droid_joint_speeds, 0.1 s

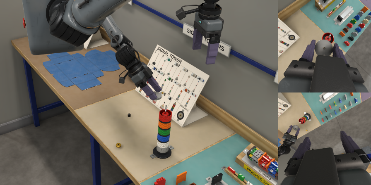R joints -34 137 45 112 -75 34 147, 446 -295 644, 0 0 -100, 0 -100 0, 94. L joints 44 37 -93 117 -7 -57 72, 397 -11 312, 55 -40 -73, -59 -81 0, 55. Torso joints 735. Base. Camera -47 -1212 1160, 24 80 -55, 96 -28 3

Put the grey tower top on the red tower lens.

[0.00, 0.00, 0.00, -0.01, 0.00, 0.00, 0.00, 0.00, -0.02, -0.40, 0.22, -0.42, -0.29, 0.03, 0.11, 0.48, 0.000, 0.000, 0.000, 0.00]
